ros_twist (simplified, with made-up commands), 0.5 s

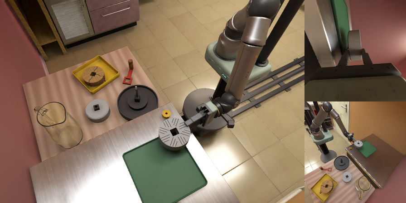R 567 339 197, 100 5 -3, 3 1 100, 39. Base. Camera 858 595 944, -25 -48 -84, -88 48 0

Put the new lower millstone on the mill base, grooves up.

twist: {linear: {x: 0.027, y: -0.234, z: -0.002}, angular: {x: 0.00, y: 0.00, z: -0.43}}
gripper: {position: 0.029}
cmd_vel: {linear: {x: 0.000, y: 0.000}, angular: {z: 0.000}}
